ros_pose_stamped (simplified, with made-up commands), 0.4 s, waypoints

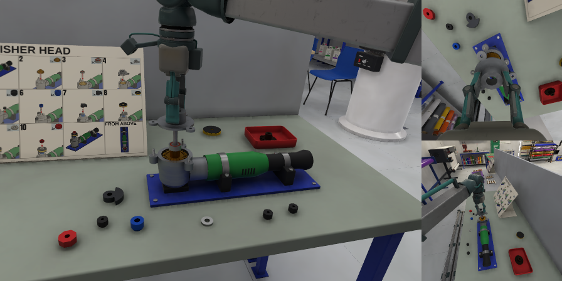R 762 -562 191, 0 0 -100, -37 -93 0, 41. Base. Camera 846 -4 403, -25 -86 -44, -97 25 7
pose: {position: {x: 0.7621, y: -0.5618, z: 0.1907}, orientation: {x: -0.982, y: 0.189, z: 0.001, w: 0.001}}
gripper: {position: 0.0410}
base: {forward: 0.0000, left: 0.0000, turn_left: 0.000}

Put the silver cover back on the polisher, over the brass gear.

pose: {position: {x: 0.7621, y: -0.5618, z: 0.1440}, orientation: {x: -0.982, y: 0.189, z: 0.000, w: 0.000}}
gripper: {position: 0.0373}
base: {forward: -0.0002, left: 0.0000, turn_left: 0.000}
